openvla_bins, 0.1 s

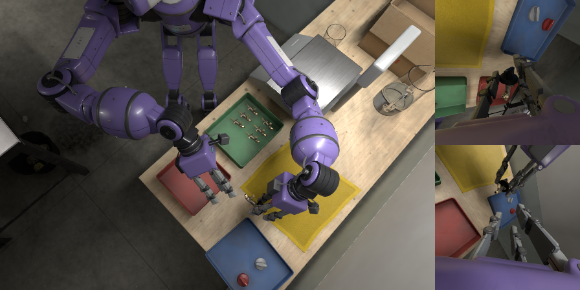R 11 126 765, 45 73 52, 3 57 -82, 27. L 140 192 843, -42 45 79, -21 80 -56, 37. Camera 1029, 1 -28 -96

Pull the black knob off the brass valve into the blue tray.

132 131 126 127 128 129 54 127 128 125 132 118 118 55
